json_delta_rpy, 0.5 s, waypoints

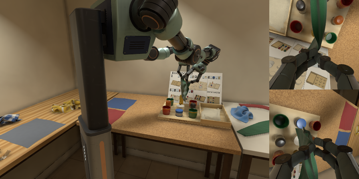R 544 29 260, -42 34 -84, -68 49 54, 0, tips 0 -5 144, 12 7 146, -12 5 145. L 650 178 259, -5 2 -100, -81 58 5, 0, tips 0 9 146, 12 -1 147, -12 -2 146. Base. Camera -267 -678 510, 47 84 -28, 87 -50 -2

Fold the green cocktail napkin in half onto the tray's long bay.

{"right": {"position": {"x": 0.4, "y": -1.0, "z": 0.0}, "thumb": {"thumb_x": 0.0, "thumb_y": 4.8, "thumb_z": -2.1}, "index": {"index_x": 0.0, "index_y": -3.6, "index_z": -1.3}, "middle": {"middle_x": 0.0, "middle_y": -3.4, "middle_z": -1.5}}, "left": {"position": {"x": 0.3, "y": -1.1, "z": 0.1}, "rotation": {"roll": 0.0, "pitch": -0.1, "yaw": 0.0}, "thumb": {"thumb_x": 0.0, "thumb_y": -8.3, "thumb_z": -3.6}, "index": {"index_x": 0.0, "index_y": 6.8, "index_z": -3.3}, "middle": {"middle_x": 0.0, "middle_y": 5.3, "middle_z": -2.6}}, "base": {"forward": 47.3, "left": 25.4, "turn_left": -11.4}}
